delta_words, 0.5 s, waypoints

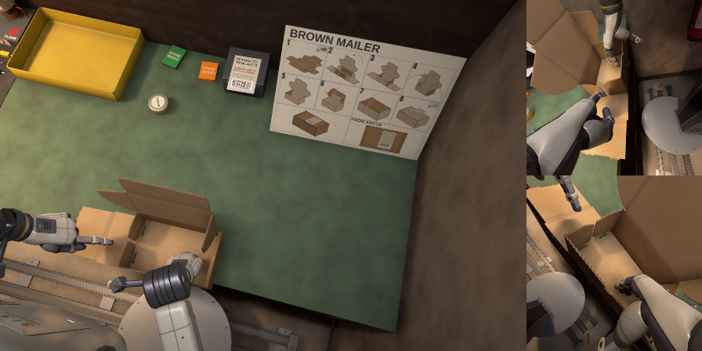R -185 950 49, 2 90 -43, -3 44 90, 96, tips 15 -12 123, 21 106 124, 4 104 125, -13 106 122, -28 104 102. L -455 918 129, -15 96 -22, -94 -21 -26, 0, tips 26 -83 88, 27 -144 96, 5 -40 64, -10 -38 59, -21 -38 54. Base. Camera 1871, 1 94 33, 100 -1 0

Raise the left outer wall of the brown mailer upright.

R right 1 down 8 near 1 tipnear 2t500500500i500500500m499525494r500499500l500500500 L left 47 down 64 near 41 tipaway 11 cw 4 tipright 7t500500500i500501501m500500500r500501500l501501501 B500500500
